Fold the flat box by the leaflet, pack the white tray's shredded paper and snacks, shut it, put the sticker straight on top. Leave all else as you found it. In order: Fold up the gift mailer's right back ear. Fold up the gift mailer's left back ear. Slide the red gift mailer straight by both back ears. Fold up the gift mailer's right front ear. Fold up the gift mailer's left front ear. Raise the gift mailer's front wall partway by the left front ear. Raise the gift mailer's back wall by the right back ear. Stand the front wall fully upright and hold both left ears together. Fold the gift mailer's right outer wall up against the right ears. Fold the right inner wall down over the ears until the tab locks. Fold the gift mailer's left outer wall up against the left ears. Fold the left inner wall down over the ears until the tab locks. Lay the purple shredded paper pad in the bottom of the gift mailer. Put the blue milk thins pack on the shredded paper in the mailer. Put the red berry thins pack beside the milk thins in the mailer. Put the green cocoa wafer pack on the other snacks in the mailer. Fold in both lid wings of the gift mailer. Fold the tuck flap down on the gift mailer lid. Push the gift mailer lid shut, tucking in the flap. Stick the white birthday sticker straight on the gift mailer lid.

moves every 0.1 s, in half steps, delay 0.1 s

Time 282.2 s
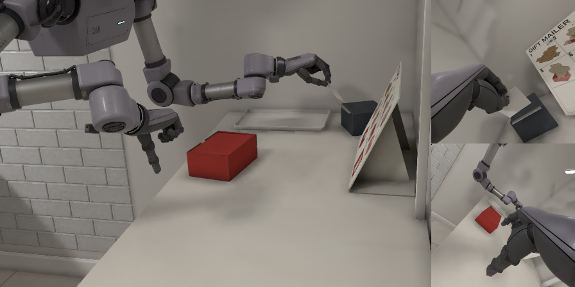C520 R464606535526592530533463587064t515493625i525600626m505543574r489540566l473538559e367557495 L575607667570571506429571494000t515459623i521447624m505448624r488457556l472460551e447609686

L452500436502534499500
L455500436502534499500
L458498437502534499500
L459500438502534499500
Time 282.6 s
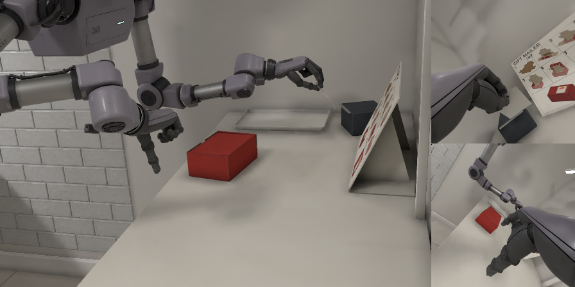C520 R464606535526592530533463587064t515493625i525600626m505543574r489540566l473538559e367557495 L566607655571570492430571510000t515459623i521447624m505448624r488457556l472460551e440610682

L458500437502536499500
L458500437502536499500
L458498437502534499500
L461500442503532501500
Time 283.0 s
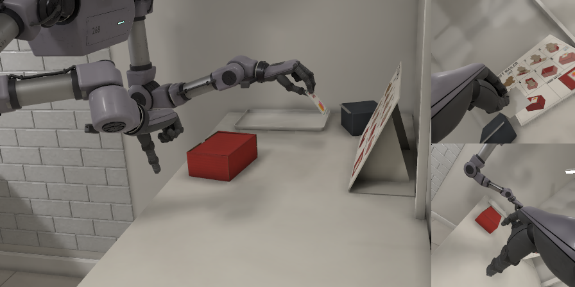C520 R464606535526592530533463587064t515493625i525600626m505543574r489540566l473538559e367557495 L556607639567569473437572530000t515459623i521447624m505448624r488457556l472460551e432611675

L475500462503522501500
hold
hold
hold
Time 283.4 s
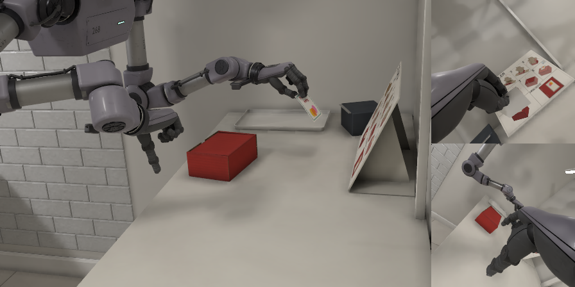C520 R464606535526592530533463587064t515493625i525600626m505543574r489540566l473538559e367557495 L551607632563570467442572538000t515459623i521447624m505448624r488457556l472460551e431611674

B499500500
B495496500
B487488500
L496502498 B477478500
